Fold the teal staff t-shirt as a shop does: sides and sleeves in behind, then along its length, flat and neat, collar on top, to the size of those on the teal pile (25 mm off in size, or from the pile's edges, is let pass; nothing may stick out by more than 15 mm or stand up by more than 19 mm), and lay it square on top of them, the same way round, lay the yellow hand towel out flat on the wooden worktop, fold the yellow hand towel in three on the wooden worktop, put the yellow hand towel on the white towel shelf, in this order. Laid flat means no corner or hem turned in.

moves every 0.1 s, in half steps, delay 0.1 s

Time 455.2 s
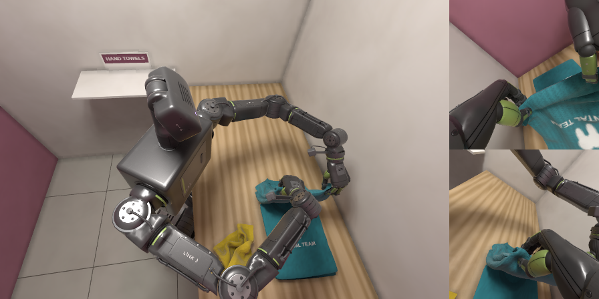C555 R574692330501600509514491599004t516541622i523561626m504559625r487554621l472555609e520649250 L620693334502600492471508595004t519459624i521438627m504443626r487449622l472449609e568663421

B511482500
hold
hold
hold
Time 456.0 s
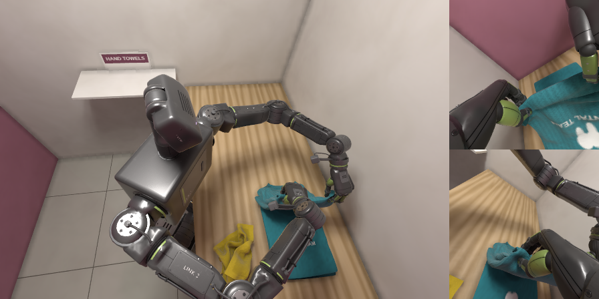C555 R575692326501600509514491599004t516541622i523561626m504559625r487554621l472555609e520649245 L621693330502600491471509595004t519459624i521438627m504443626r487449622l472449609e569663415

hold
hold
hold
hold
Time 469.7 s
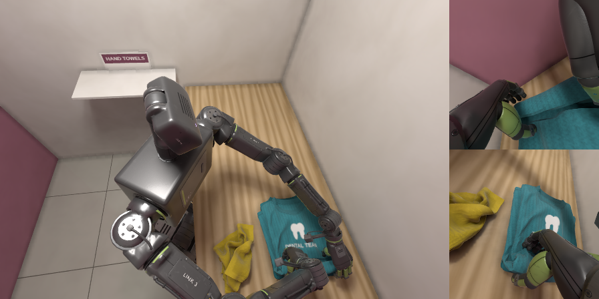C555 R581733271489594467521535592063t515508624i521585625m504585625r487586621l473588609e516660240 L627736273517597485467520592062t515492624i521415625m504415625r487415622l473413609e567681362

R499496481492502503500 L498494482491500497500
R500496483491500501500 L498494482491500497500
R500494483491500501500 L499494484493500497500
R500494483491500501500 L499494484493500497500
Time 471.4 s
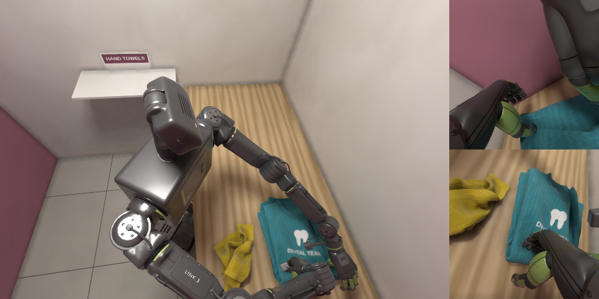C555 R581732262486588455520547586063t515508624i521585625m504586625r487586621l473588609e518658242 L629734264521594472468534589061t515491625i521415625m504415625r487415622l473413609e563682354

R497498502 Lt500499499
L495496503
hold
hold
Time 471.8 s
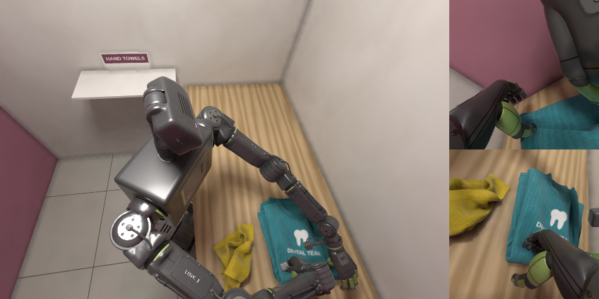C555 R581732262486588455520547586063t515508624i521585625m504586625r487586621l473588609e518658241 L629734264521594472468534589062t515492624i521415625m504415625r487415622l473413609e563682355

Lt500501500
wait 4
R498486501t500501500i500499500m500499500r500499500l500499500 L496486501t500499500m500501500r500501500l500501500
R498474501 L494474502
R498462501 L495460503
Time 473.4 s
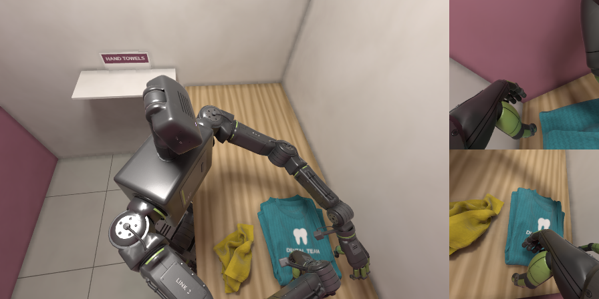C555 R575712268487593466530537588061t514509624i521585625m504585625r487585621l473586609e511647232 L629709277517597482460523589061t515491624i521415625m504416625r487415622l473414609e572671371

R467474530511510495500e477488477 L499458566509494506500e517472549
R465480531509508496500 L500464568509494506500
R468484531509508496500 L501468565507496507500
R471492529509510496500 L501478562507496507500
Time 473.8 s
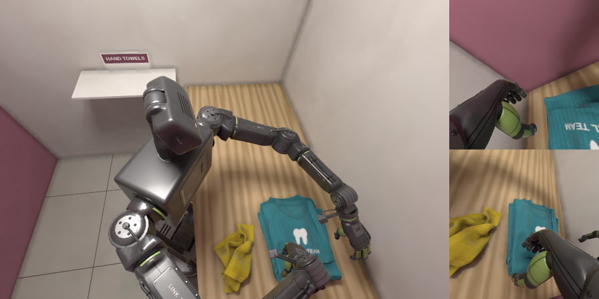C555 R569708275489596473537529588061t514509624i521585625m504585625r487585621l473586609e505645227 L630703291513598489456516588061t515491624i521415625m504416625r487415622l473414609e575667383

R472496526508512494500 L499480559506494505500
R472498526508512494500 L499484559506494505500
R471498518509514496500 L500486556506494505500
R470500516509514496500 L495486549505494507500
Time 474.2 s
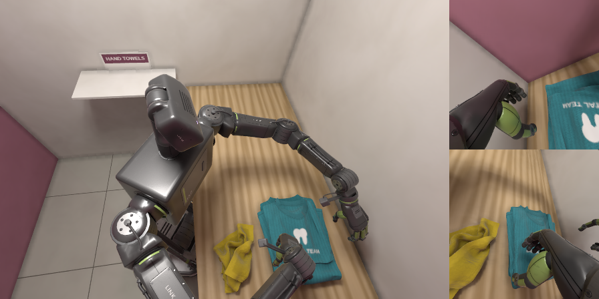C555 R564708284490597479545523586061t514509624i521585625m504585625r487585621l473586609e502645223 L631700307510599493451511586061t515491624i521415625m504416625r487415622l473414609e575665392

R467500513509516496500 L493484551505494507500
R465500509510516493500e486492490 L492486552506494505500
R494498487502500499500 L491496477501500497500 B500500500
L492502450
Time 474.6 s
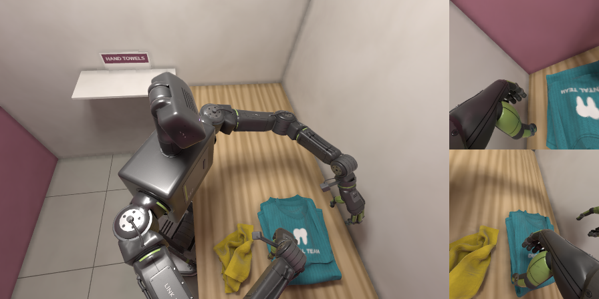C555 R562708286490598481547521585061t514509624i521585625m504585625r487585621l473586609e500646222 L631698313508599494448509585061t515491624i521415625m504416625r487415622l473414609e574664397

hold
hold
hold
R496500498500500500500
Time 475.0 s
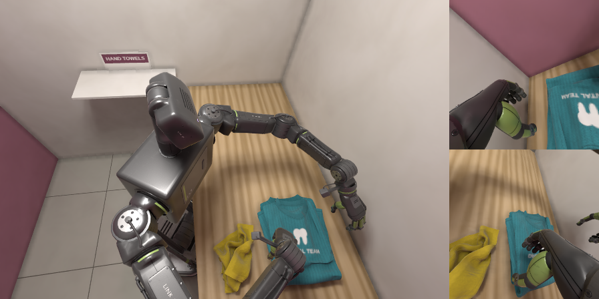C555 R562708286491598481547521586061t514509624i521585625m504585625r487585621l473586609e500646222 L630699310509599494449510586061t515491624i521415625m504416625r487415622l473414609e574664395

R495500503
R494500509
R498500511
hold
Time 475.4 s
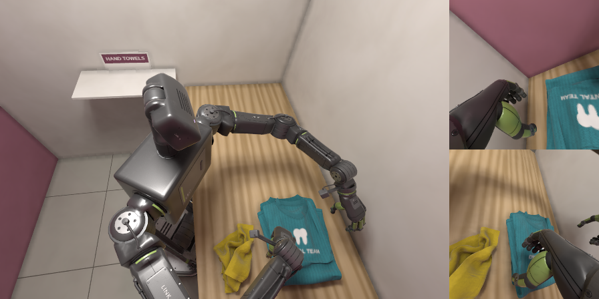C555 R561708288491598481547521585061t514509624i521585625m504585625r487585621l473586609e502645223 L629698309509599494450510586061t515491624i521415625m504416625r487415622l473414609e574664395

R505500494 B499502500
B494510500
B486523501
B478535501
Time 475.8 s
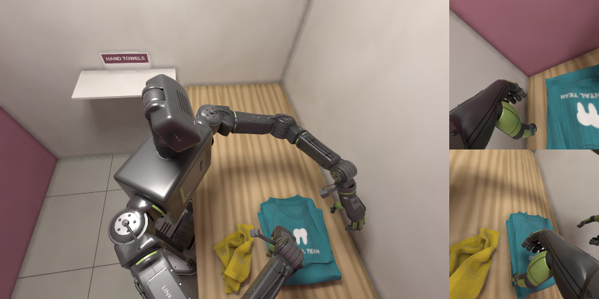C555 R562709290490598482547520586061t514509624i521585625m504585625r487585621l473586609e502645229 L630700312508600495449509586061t515491624i521415625m504416625r487415622l473414609e574665401

B472542500
B470544500
R495496506 B473540501
B480531501
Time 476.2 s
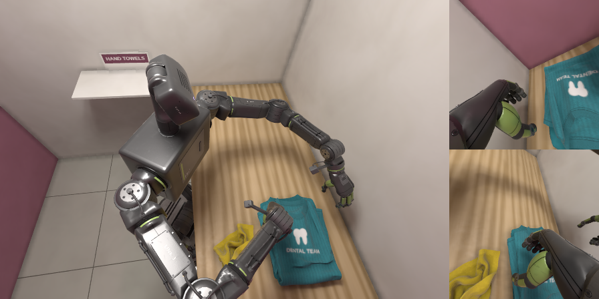C555 R557707318491598480547522586061t514509624i521585625m504585625r487585621l473586609e498645251 L625698341509599493449511585061t515491624i521415625m504416625r487415622l473414609e570664424

B489518500
hold
hold
hold
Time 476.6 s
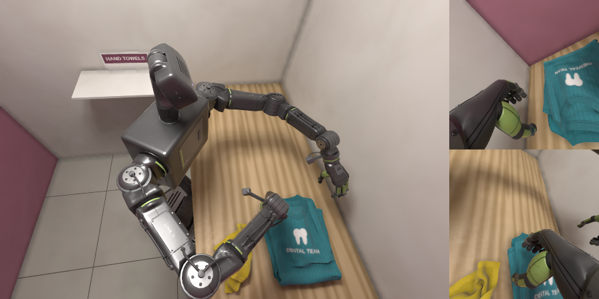C555 R557708318491598481547521586061t514509624i521585625m504585625r487585621l473586609e497645255 L626699340509599494449509586061t515491624i521415625m504416625r487415622l473414609e569664427

hold
hold
hold
hold
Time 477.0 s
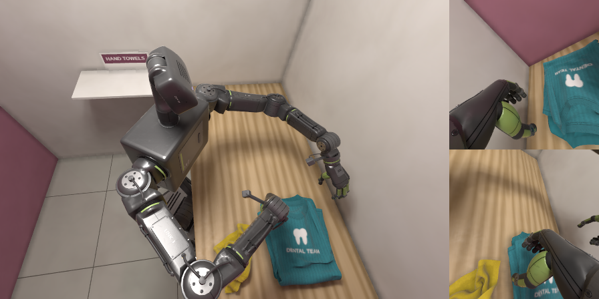C555 R557708319491598481547521586061t514509624i521585625m504585625r487585621l473586609e498645256 L625699342509599494449510586061t515491624i521415625m504416625r487415622l473414609e569664429

hold
hold
hold
R502502506502498499500 L496504501
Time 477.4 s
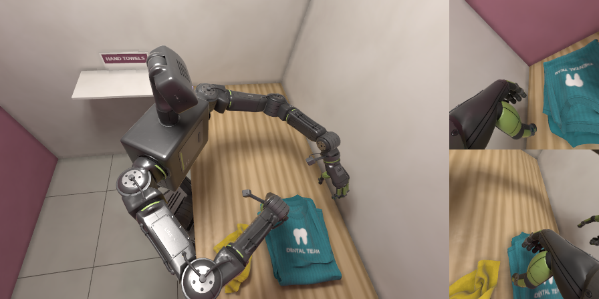C555 R557708319491598481547521586061t514509624i521585625m504585625r487585621l473586609e498645256 L626699341509599494449510586061t515491624i521415625m504416625r487415622l473414609e569665428

R508506512503496498500 L494512499500502500500
R516512516506494498500 L493520497503504501500
R521518520509494496500 L493526493503506501500
R527522522511492495500 L492536491503508501500
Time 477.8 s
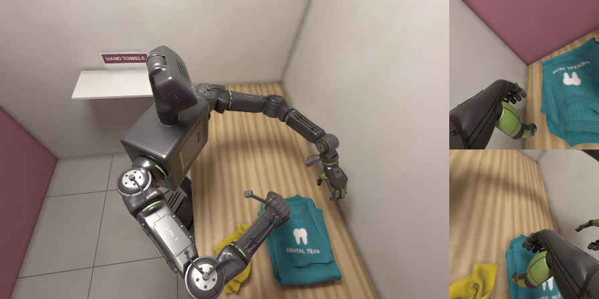C555 R561711322493599485544516588061t514509624i521585625m504585625r487585621l473586609e500649258 L625703340508600495452508587061t515491624i521415625m504416625r487415622l473414609e569666428

R532524526511490495500 L490542492504508502500
R533526531513488494500 L488542493506508501500
R533526531513490494500 L487542492504508499500
R528524527511492495500 L490536492503508501500
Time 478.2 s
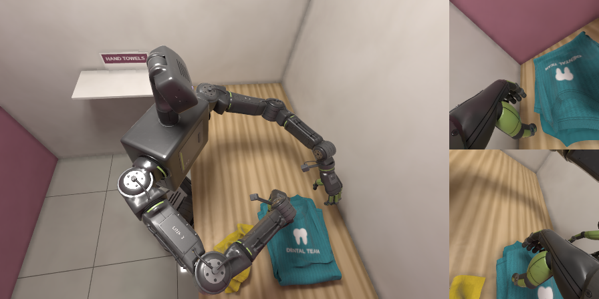C555 R570718330498600495537505593061t514509624i521585625m504585625r487585621l473586609e505657263 L623714338507600498458505591061t515491624i521415625m504416625r487415622l473414609e568670425

R522520521509492496500 L493530493503506501500
R517514515508494497500 L493522493503504501500
R511508509505496497500 L492514496
R503502505 L494506499500502500500
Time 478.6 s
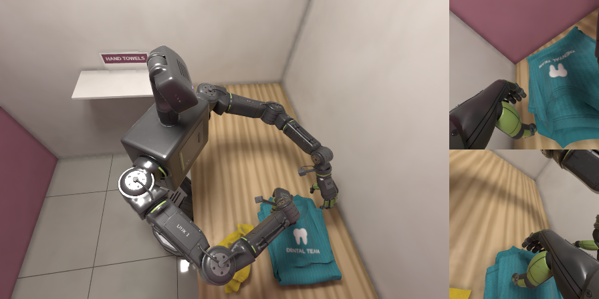C555 R573721333500600500533500595061t514509624i521585625m504585625r487585621l473586609e507662267 L622719337506600499460503592061t515491624i521415625m504416625r487415622l473414609e568673423

hold
R497498499
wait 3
L499498498
hold
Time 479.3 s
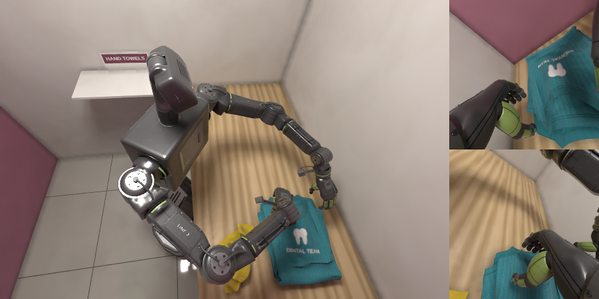C555 R574721333500600500533500595061t514509624i521585625m504585625r487585621l473586609e507663267 L622720338506600499461503592061t515491624i521415625m504416625r487415622l473414609e568673423

L498498497
hold
hold
hold
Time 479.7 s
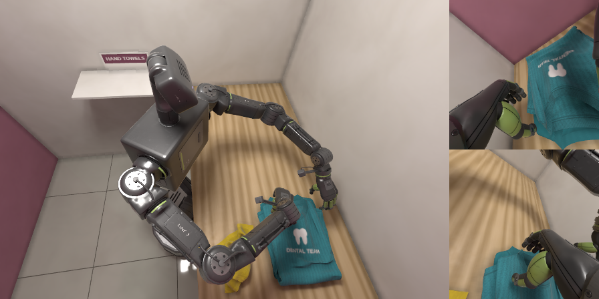C555 R574721333500600500533500595061t514509624i521585625m504585625r487585621l473586609e507663267 L622720337506600499461503592061t515491624i521415625m504416625r487415622l473414609e568673423

B502496500
B509486499
B517474499
B522466499
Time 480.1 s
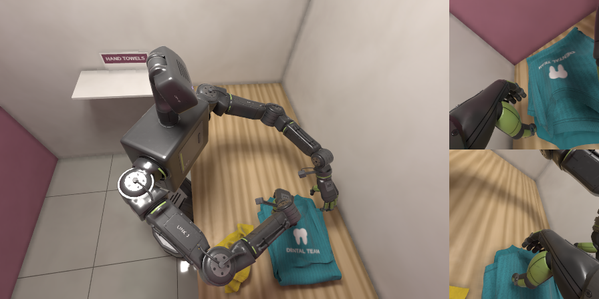C555 R574720328500600499533501595061t514509624i521585625m504585625r487585621l473586609e508663260 L623719332506600498461504592061t515491624i521415625m504416625r487415622l473414609e569673415

B522466498
B516475498
L496494512 B507489499
hold
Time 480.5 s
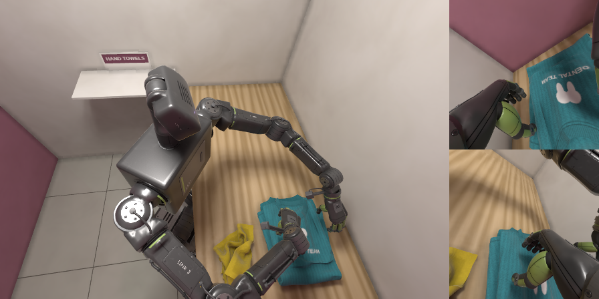C555 R576721311500600501534499594061t514509624i521585625m504585625r487585621l473586609e509663247 L625720314506600500461502592061t515491624i521415625m504416625r487415622l473414609e571673403

hold
hold
hold
hold
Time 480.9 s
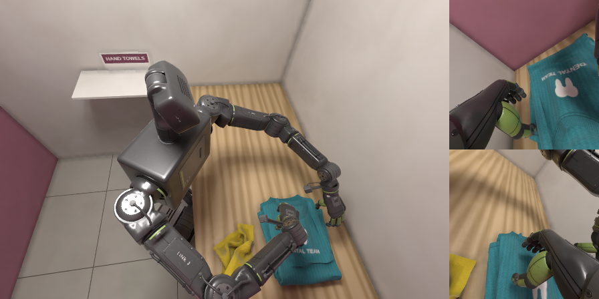C555 R576721315500600499533500594061t514509624i521585625m504585625r487585621l473586609e510663248 L624720319506600499461504592061t515491624i521415625m504416625r487415622l473414609e571673404

hold
hold
hold
hold
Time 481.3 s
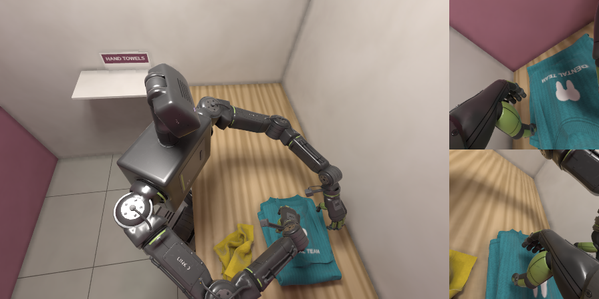C555 R576721313500600500533500594061t514509624i521585625m504585625r487585621l473586609e509663248 L625720317506600499461503592061t515491624i521415625m504416625r487415622l473414609e571673403

R498502501 L497502502
R499508498500498500500 L497508499
R496516498 L496514498501502502500
R496518501500496500500 L496518498
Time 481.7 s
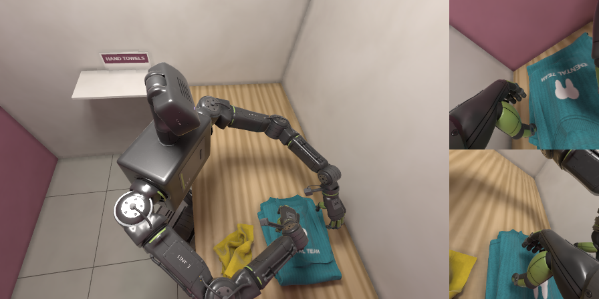C555 R576723313500600500532500595061t514509624i521585625m504585625r487585621l473586609e510664248 L624722317506600499462503592061t515491624i521415625m504416625r487415622l473414609e571674403

R496524501500496500500 L496524501499502503500
R497526502500496500500 L494526502
R497530502500496500500 L495528503499502503500
R497528502500494500500 L496528501
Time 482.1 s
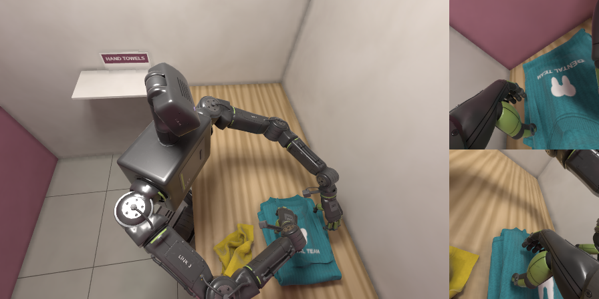C555 R576729314500600500529500596061t514509624i521585625m504585625r487585621l473586609e510668250 L624728318503600499463502593061t515491624i521415625m504416625r487415622l473414609e570677402

R497524499 L496524501500502500500
R497520499500498500500 L496520501501502502500
R497516499499498498500 L496516501
R496510501 L496510501500502500500
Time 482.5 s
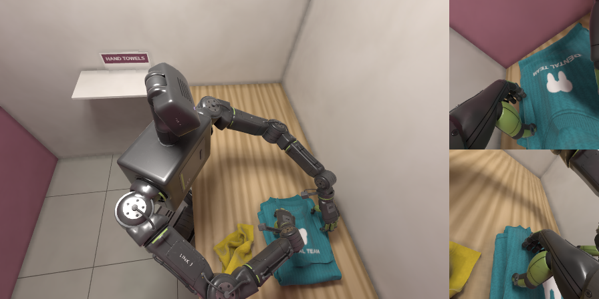C555 R576734314500600500527500596061t514509624i521585625m504585625r487585621l473586609e510671251 L624733318502600499464502593061t515491624i521415625m504416625r487415622l473414609e569679401

R496504501500498500500
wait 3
L497498499
hold
R498498497 L496498498
hold
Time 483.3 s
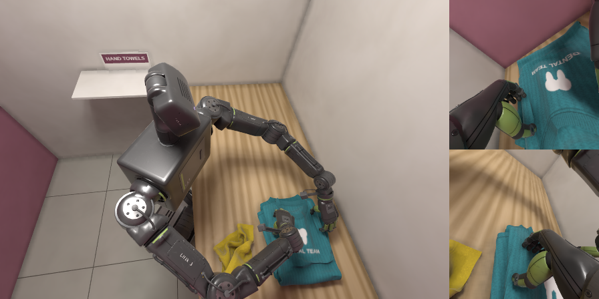C555 R576735314500600500526500597061t514509624i521585625m504585625r487585621l473586609e510672252 L624734318503600499465502594061t515491624i521415625m504416625r487415622l473414609e569679401

hold
hold
L497498499
R497500499 L497500499
R497502499 L497502499
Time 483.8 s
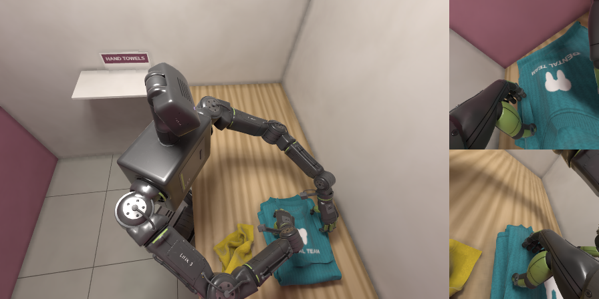C555 R576735314500600500526500597061t514509624i521585625m504585625r487585621l473586609e510672252 L623734318503600499465502594061t515491624i521415625m504416625r487415622l473414609e569679401

R497504499 L497504499
R497504499 L497504499
R497504499 L497502502
R497502499 L497502502
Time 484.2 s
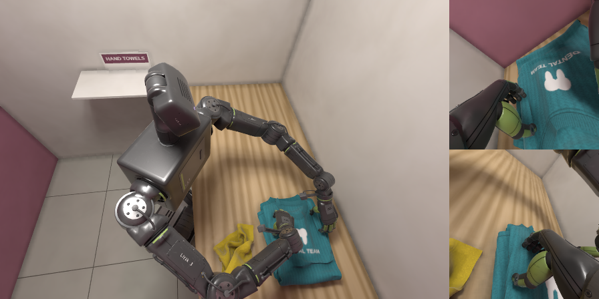C555 R576737314500600500526500597061t514509624i521585625m504585625r487585621l473586609e510673252 L623736318503600499465502594061t515491624i521415625m504416625r487415622l473414609e568680400

R497502499 L497504499
R498504501 L497504499
R497504499 L497502499
R497504499 L497502499
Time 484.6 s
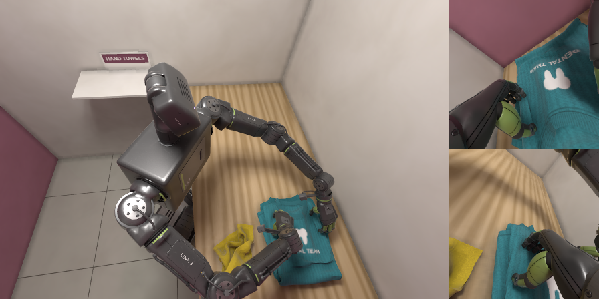C555 R576738314500600500526500597061t514509624i521585625m504585625r487585621l473586609e510673252 L624737318503600499465502594061t515491624i521415625m504416625r487415622l473414609e568681400

R497504499 L497502499
R496504501t501501500 L496502501
L497502499
R497502499 L497504499
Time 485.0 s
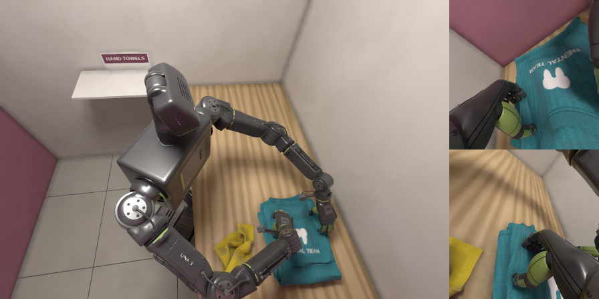C555 R576739314500600500526500597060t515509624i521584625m504584625r487585621l473586609e510674252 L624738318503600499465502594061t515491624i521415625m504416625r487415622l473414609e568681400

L497504499
Ri501500500 L497502499
R497502499 L497500499
L497502499
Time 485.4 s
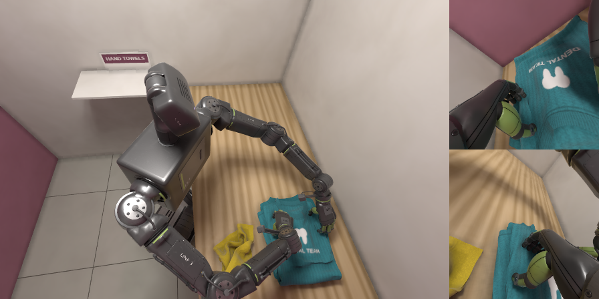C555 R576739314500600500526500597060t515509624i521584625m504584625r487585621l473586609e510674253 L623739318503600499465502594061t515491624i521415625m504416625r487415622l473414609e568681399

hold
R497502499 Li500501501
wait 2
Lt500499500
L497500499
R496504501i500499500 L497502499
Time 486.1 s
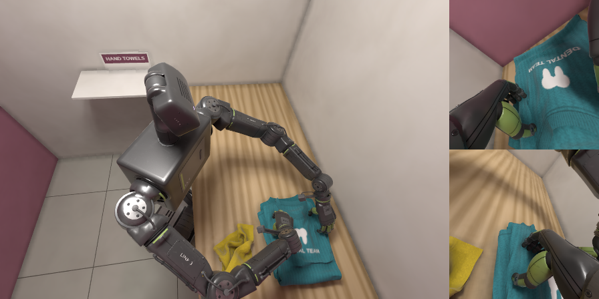C555 R576739314500600500526500597060t515509624i521584625m504584625r487585621l473586609e510674253 L623739318503600499465502594060t515491624i521416626m504416625r487415622l473414609e568682399

hold
L498502501m500500501
Li500499500
Li500499499
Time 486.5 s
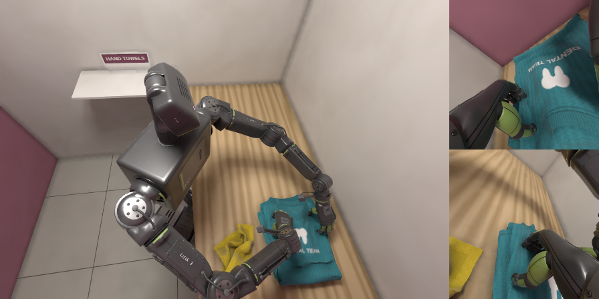C555 R576739314500600500526500597060t515509624i521584625m504584625r487585621l473586609e510674253 L624740318503600499465502594060t515491624i521416626m504416625r487415622l473414609e568682399

L497502499t500499501
Rt501501501
R497504502 L496502505m501500500
R496504505 L496502508
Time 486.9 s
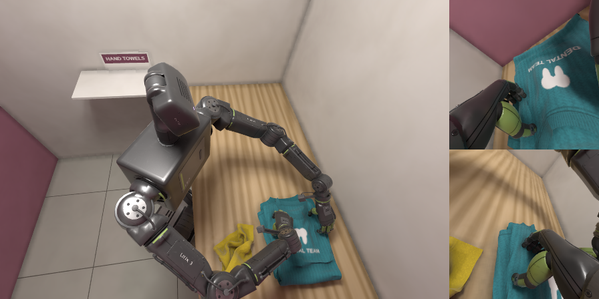C555 R576739314500600500526500597060t515509625i521584625m504584625r487585621l473586609e510674253 L623740318503600499465502594060t515491625i521416625m504416626r487415622l473414609e568682399

R496504508t501502500i500501500 L497504509
R496504512t501500500i500499500m500500501r500496500l500497500 L496504512t500500499m500500499
R496504515t501506500i500496500m500499500r500493500l500494500 L496504515
R494502516t501512499i500494500m500497500r500493500l500494500 L497504517t499503499
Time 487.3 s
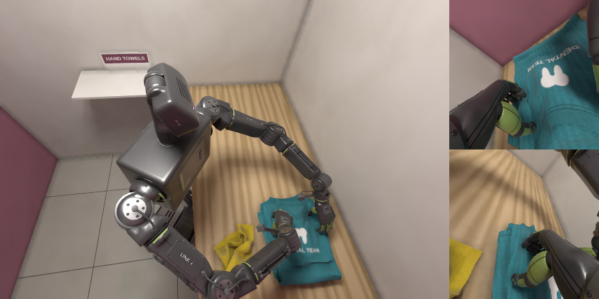C555 R576739315500600500526500596059t515507625i521581625m504582625r487582621l473583610e510674254 L623740319503600499465502594057t516487624i521415625m505415625r487415622l473414609e568682401

R494502516t501513499i500495500r500495500l500496500 L498504518
R494504516t501509499m500498500r500496500l500496500 L498504518t499505500i500501501m499500500
R494502516i500497500m500497500r500494500l500494500 L497504517t499505500
R495502513m500497500r500494500l500494500 L497504514t499506500
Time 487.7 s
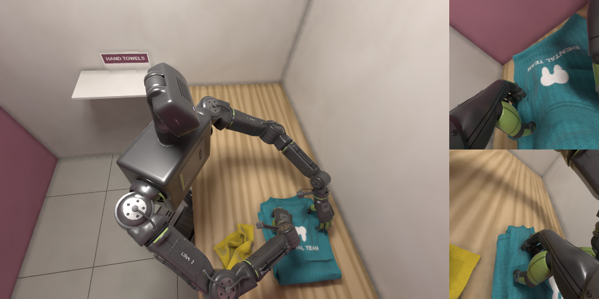C555 R576739318500600500526500596045t515516624i520574625m504577625r487575622l473577609e511674254 L623740322503600499465502594058t515488624i521414626m504415625r487415622l473414609e567682404

Rt501502500r500495500l500495500 Li500502500
R496504505m500498500r500497500l500497500 Lt499506500m500501500
Ri501500500r500498500l500498500
Rm500499501r500498500l500498500 Lt499506501i499502500
hold
Rt501502500
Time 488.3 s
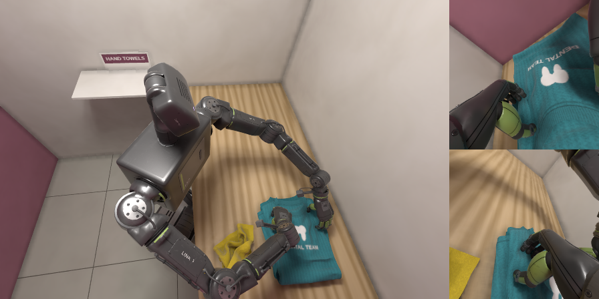C555 R576739319500600499526500596043t515515624i521572625m504574625r487569621l473571609e511674255 L623740322503600499465502594061t515491625i520416626m504415625r487415622l473414609e567683404

Rr500499500 L497504507t500504500i500502500m500501501
Rl500499500 Lt501496500i500503500r500505500l500505500
Lt501486499i500507500m500504500
Lt502477497i500512499m500507499
Lt501480497m500507499r500504500l500503500
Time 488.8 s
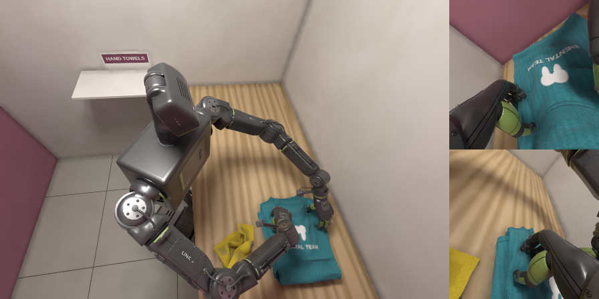C555 R576739319500600499526500597043t515515624i521572625m504573625r487568621l473570609e511674255 L623740323503600499465502593043t515479624i520423625m504420625r487420622l473419609e567682404

Lt501488498i500508499m500508499r500507500l500506500
Ri500501501 Lt500497500i500506500m500507500r500510500l500509500
L498502501t500501501i500504500l500508500
Lm500504500r500506500l500506500
